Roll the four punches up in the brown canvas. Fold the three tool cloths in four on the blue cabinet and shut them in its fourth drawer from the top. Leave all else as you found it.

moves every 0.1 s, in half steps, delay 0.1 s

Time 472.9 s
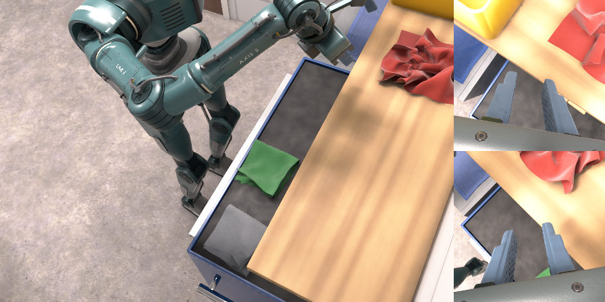C559 R543672402546585527549501413030e451658372 L563674435550587494488500401030e529643511

R548506472501490497500 L549512469499494494500
R524502486 L526508485
L507502496499500498500
R500498500499500498500
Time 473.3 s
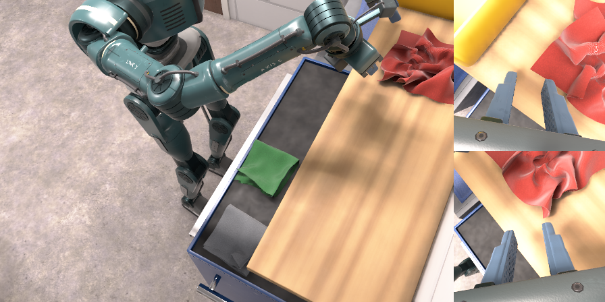C559 R549672398546584529553501415030e456659376 L569676431552585495491500400030e528645506

hold
hold
hold
R502504499500502500500
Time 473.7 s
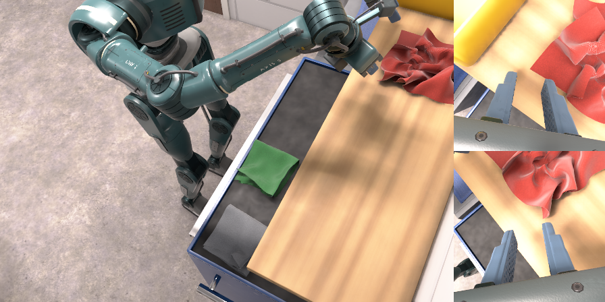C559 R549672398546584529553500415030e456659376 L569676431552585495491500400030e528645506

R506506499
R510506497500502500500
R510506497500502500497
R508508498500502500500
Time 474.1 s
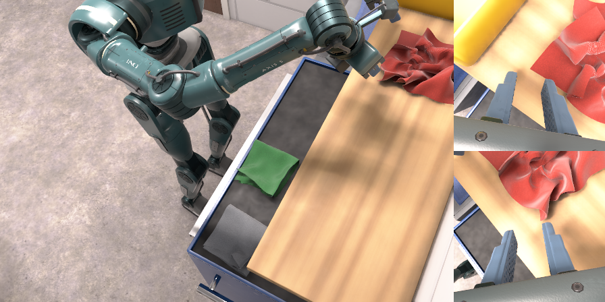C559 R551674397546584528552500414028e457659377 L569676431552585495491500400030e528645506

R508508498500502500500
R510506497500504500500
R510506497
R508508498499502498500
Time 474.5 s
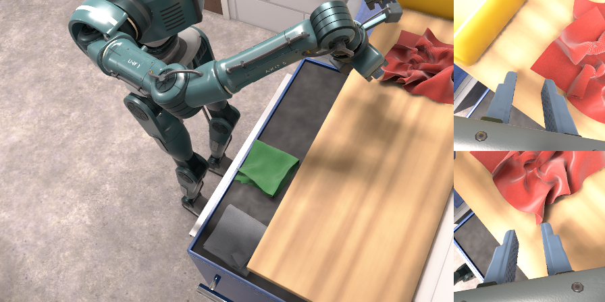C559 R553675397547584527550500413027e458660378 L569676431552585495491500400030e528645506

R508508498499502498500
R508506498500502500500
R508508498500502500500
R508510498500504500500
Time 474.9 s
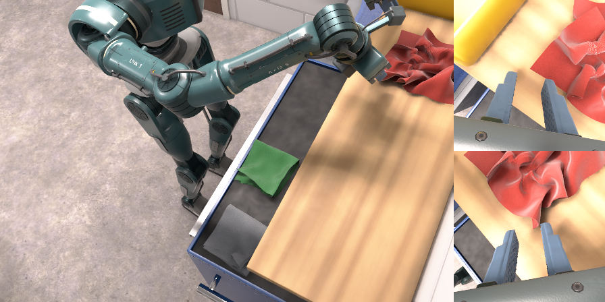C559 R555677396548584526548500412027e459661378 L569676431552585495491500400030e528645506

R507508500
R507508500500502500500
R507508500
R505508501
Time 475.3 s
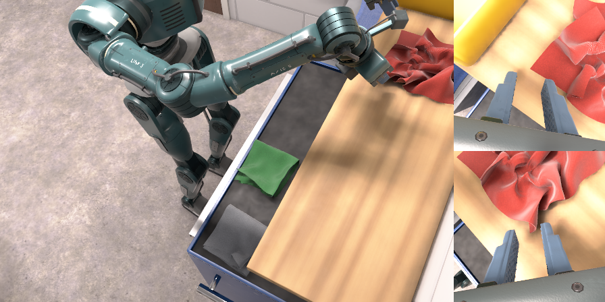C559 R557679396548584526547500412027e460661379 L569676431552585495491500400030e528645506

R506508503
R506510503
R505510501
R505510501
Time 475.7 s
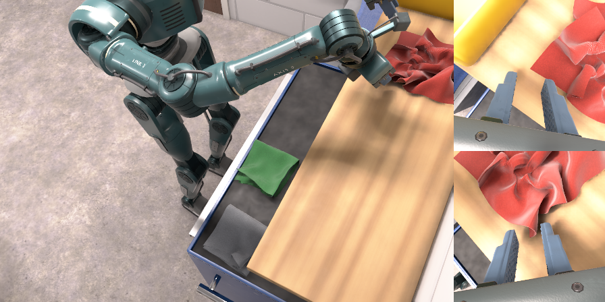C559 R558681397548584526547500412027e461662379 L569676431552585495491500400030e528645506

R504510502
R504508502
R504506502
R502504503
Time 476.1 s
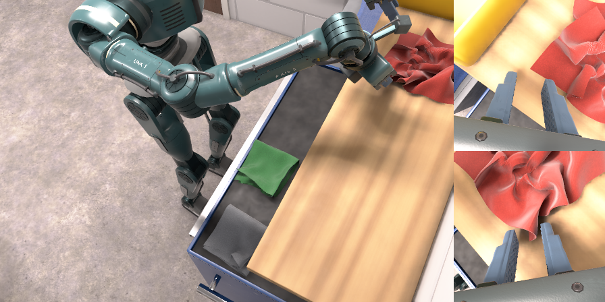C559 R559683397548584526547500412027e461663380 L569676431552585495491500400030e528645506

R501502502
hold
hold
hold
R500500500500502500497
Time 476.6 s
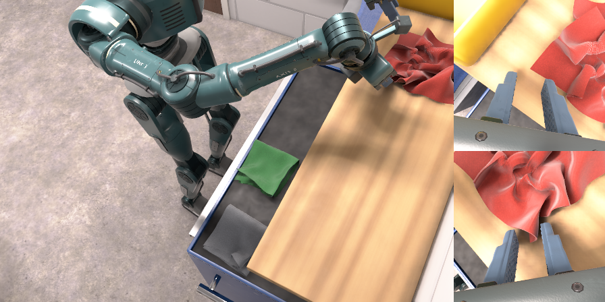C559 R559683398548584526547500412027e461663380 L569676431552585495491500400030e528645506

R498502501500502500497
R497504499
R497504499
hold
